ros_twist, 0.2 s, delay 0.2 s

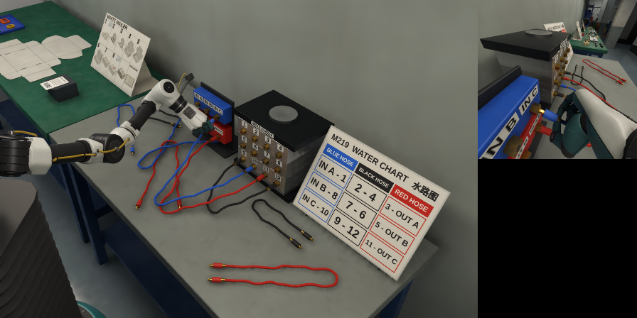R 544 -628 994, 37 -36 -86, -70 -72 0, 0, tips 17 36 106, 19 56 107, 7 45 63, -10 43 56, -22 42 51. Base. Camera -859 -851 2010, 77 6 -64, 8 -100 1

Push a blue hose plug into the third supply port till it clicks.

twist: {linear: {x: 0.002, y: 0.003, z: 0.014}, angular: {x: 0.00, y: 0.00, z: 0.00}}
gripper: {position: 0.000}
thumb: {thumb_x: 0.003, thumb_y: 0.021, thumb_z: -0.015}
index: {index_x: 0.004, index_y: -0.014, index_z: -0.014}
middle: {middle_x: 0.000, middle_y: 0.000, middle_z: 0.000}
ring: {ring_x: 0.000, ring_y: 0.000, ring_z: 0.000}
little: {little_x: 0.000, little_y: 0.000, little_z: 0.000}
cmd_vel: {linear: {x: 0.000, y: 0.000}, angular: {z: 0.00}}
